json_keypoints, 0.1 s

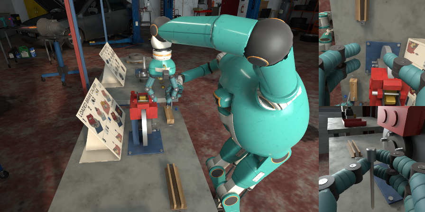R 366 -179 185, 35 93 -8, 93 -35 7, 2, tips 0 -10 145, 12 12 147, -12 8 146. L 460 169 363, 1 0 -100, 100 1 1, 30, tips 0 24 145, 12 -23 147, -12 -23 147. Base. Camera 525 795 686, -8 -87 -49, -100 9 -1
{"right": {"points": [323.9, -290.6, 194.9, 356.0, -174.9, 184.5, 376.8, -182.6, 186.1], "thumb": [0.0, -9.5, 145.1], "index": [11.5, 11.7, 146.6], "middle": [-11.5, 7.8, 146.2]}, "left": {"points": [459.4, 169.2, 482.6, 485.0, 169.1, 362.8, 435.3, 168.8, 362.5], "thumb": [0.0, 23.9, 145.2], "index": [11.5, -22.8, 146.7], "middle": [-11.5, -22.9, 146.7]}, "base": [0.0, 0.0, 0.000]}

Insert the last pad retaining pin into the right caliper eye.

{"right": {"points": [352.6, -280.8, 222.4, 355.9, -162.4, 200.8, 375.6, -164.1, 203.9], "thumb": [0.0, -1.5, 142.1], "index": [11.5, 4.7, 143.5], "middle": [-11.5, 2.0, 143.2]}, "left": {"points": [459.5, 169.4, 482.5, 485.1, 169.2, 362.6, 435.3, 169.0, 362.3], "thumb": [0.0, 24.0, 145.1], "index": [11.5, -23.3, 146.6], "middle": [-11.5, -23.4, 146.7]}}
